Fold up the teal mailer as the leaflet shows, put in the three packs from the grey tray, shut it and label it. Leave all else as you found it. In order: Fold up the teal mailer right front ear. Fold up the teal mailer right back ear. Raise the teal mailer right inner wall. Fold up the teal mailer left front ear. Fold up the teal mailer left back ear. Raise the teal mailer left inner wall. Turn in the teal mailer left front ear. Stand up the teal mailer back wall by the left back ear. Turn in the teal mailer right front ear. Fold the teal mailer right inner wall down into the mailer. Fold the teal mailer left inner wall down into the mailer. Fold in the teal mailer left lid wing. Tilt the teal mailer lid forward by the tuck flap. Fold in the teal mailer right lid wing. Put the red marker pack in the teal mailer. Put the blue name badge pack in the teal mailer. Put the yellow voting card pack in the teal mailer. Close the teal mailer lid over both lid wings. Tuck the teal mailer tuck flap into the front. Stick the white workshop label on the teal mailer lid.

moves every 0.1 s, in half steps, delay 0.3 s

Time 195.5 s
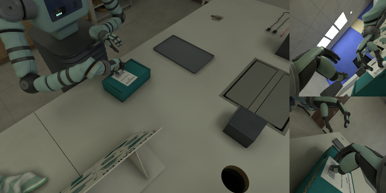C552 R460659422522594525562466571019t513524605i518555605m503555605e368644391 L459644448565542437469591529043t513488605i518433605m503433605e450659552

R456458438t500489500i500512500m500511500
R449462420m500509500e455472466
R447464418e453472470
R449468424
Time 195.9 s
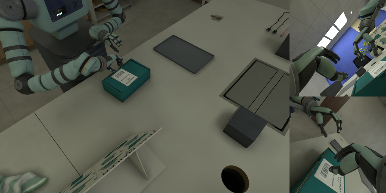C552 R455649415522594525562466571033t512517605i518562606m503562605e364638384 L459644448565542437470591529043t513488605i518433605m503433605e450659552

R456472432
R468480451
R479486472
R491492489
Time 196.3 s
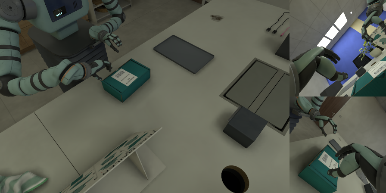C552 R444642398523594525562466571043t512511605i518567605m503567605e354632378 L458644448565542437470591529043t513488605i518433605m503433605e450659552

hold
hold
hold
hold
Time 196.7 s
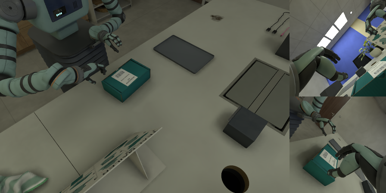C552 R442641394522594526562466571043t512511605i518567605m503567605e352630376 L458644448565542437470591529043t513488605i518433605m503433605e450659552

hold
hold
hold
hold
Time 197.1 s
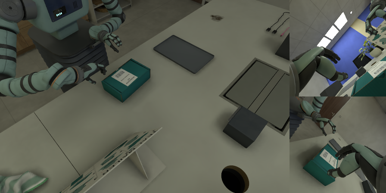C552 R442641394522594525562466571043t512511605i518567605m503567605e352630376 L458644448565542437470591529043t513488605i518433605m503433605e450659552

hold
hold
hold
hold
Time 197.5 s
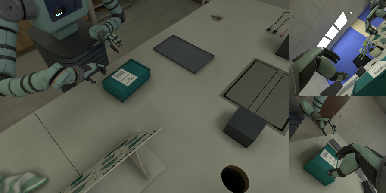C552 R442641394522594525562466571043t512511605i518567605m503567605e352630376 L458644448565542437470591529043t513488605i518433605m503433605e450659552

done
